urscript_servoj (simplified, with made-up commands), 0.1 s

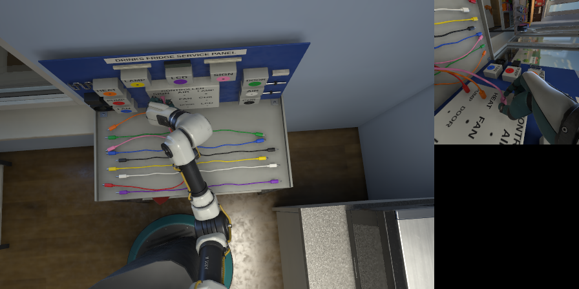R joints 26 13 108 39 -83 -85, 590 -228 223, 72 -17 -68, 17 98 -7, 9, tips 16 29 124, 15 64 126, 7 42 66, -10 42 59, -21 40 53. Torso joints 440. Base. Camera 236 -290 1270, 17 -6 -98, -32 -95 0
servoj([0.4564, 0.2245, 1.8763, 0.6827, -1.4431, -1.4864])
rq_move(232)
set_thumb([0.016, 0.029, 0.124])
set_index([0.015, 0.064, 0.126])
set_middle([0.007, 0.042, 0.066])
set_ring([-0.010, 0.042, 0.059])
set_little([-0.021, 0.040, 0.053])
set_torso([0.440])
set_base([0.000, 0.000, 0.0000])

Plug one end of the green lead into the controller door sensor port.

servoj([0.4560, 0.2289, 1.9071, 0.6841, -1.4656, -1.4661])
rq_move(230)
set_index([0.015, 0.065, 0.125])
set_middle([0.007, 0.043, 0.070])
set_ring([-0.010, 0.040, 0.063])
set_little([-0.021, 0.039, 0.057])
